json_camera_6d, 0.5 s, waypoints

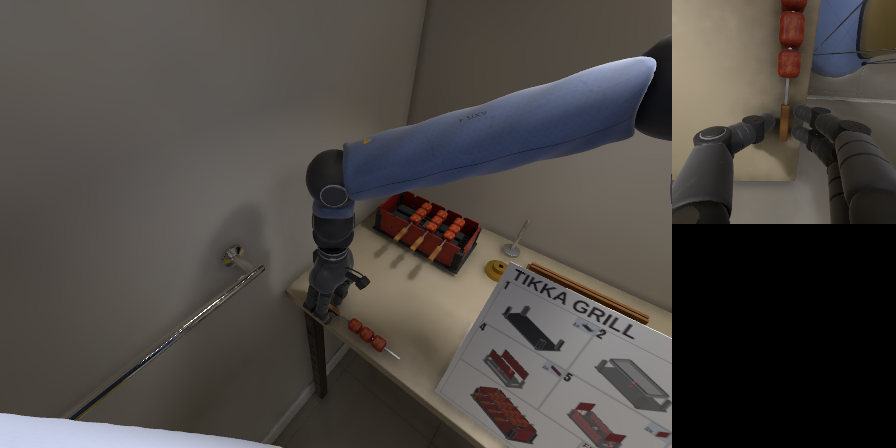R -10 191 720, -2 75 66, -63 50 -59, 22, tips 0 -23 176, 15 21 178, -15 22 178. Base. Camera 661, 0 -72 -69
{"arm": {"position": [-0.010, 0.191, 0.720], "rotation": [0.773, 0.433, -0.465, -0.635, 0.502, -0.588], "gripper": 0.022, "thumb": [0.000, -0.023, 0.176], "index": [0.015, 0.021, 0.178], "middle": [-0.015, 0.022, 0.178]}, "base": [0.000, 0.000, 0.000]}

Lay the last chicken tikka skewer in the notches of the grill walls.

{"arm": {"position": [-0.010, 0.194, 0.722], "rotation": [0.777, 0.430, -0.459, -0.629, 0.507, -0.590], "gripper": 0.000, "thumb": [0.000, -0.016, 0.176], "index": [0.015, 0.010, 0.178], "middle": [-0.015, 0.011, 0.178]}, "base": [0.000, 0.000, 0.001]}
